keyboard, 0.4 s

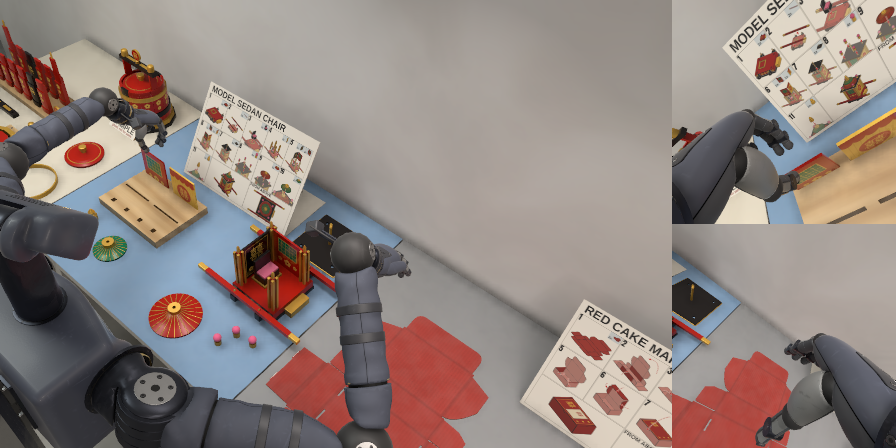R 127 981 758, 0 100 0, 64 0 77, 96, tips 15 -12 123, 21 106 124, 4 106 125, -13 107 122, -28 104 102. L -460 1182 1387, 1 100 -1, -65 0 -76, 28, tips 15 -25 124, 24 -69 126, 6 -69 126, -10 -40 66, -21 -39 59. Camera 1353, 4 73 68, 100 -6 0

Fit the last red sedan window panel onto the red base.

L> a10 f13 w8 x1
